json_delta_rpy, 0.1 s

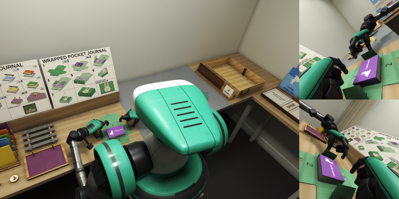R 496 -58 30, 27 52 -81, 38 71 59, 42, tips 15 8 118, 15 86 118, 6 44 74, -10 41 66, -21 39 60. L 505 82 30, 23 -53 -82, -30 76 -58, 44, tips 15 -6 116, 15 -85 118, 6 -44 74, -10 -40 66, -22 -39 60. Base. Camera -315 336 1066, 61 -42 -67, -49 -87 10

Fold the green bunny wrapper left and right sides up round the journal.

{"right": {"position": {"x": -0.8, "y": 0.3, "z": -0.2}, "rotation": {"roll": -0.4, "pitch": 0.2, "yaw": -0.5}}, "left": {"position": {"x": 0.0, "y": 0.0, "z": -1.0}, "grip": 0.45}}
